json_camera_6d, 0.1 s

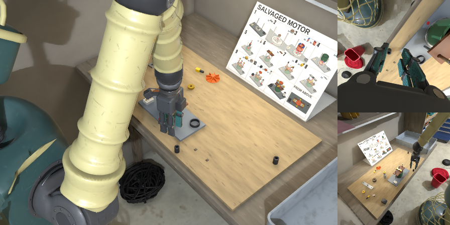R 8 42 1311, 3 72 70, 51 -61 60, 36. Base. Camera 1068, -3 -71 -70
{"arm": {"position": [0.008, 0.042, 1.311], "rotation": [-0.858, -0.336, 0.389, 0.513, -0.610, 0.604], "gripper": 0.036}, "base": [0.000, 0.000, 0.000]}

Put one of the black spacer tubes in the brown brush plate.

{"arm": {"position": [0.007, 0.071, 1.320], "rotation": [-0.920, -0.249, 0.302, 0.390, -0.651, 0.651], "gripper": 0.036}, "base": [0.000, 0.000, 0.000]}
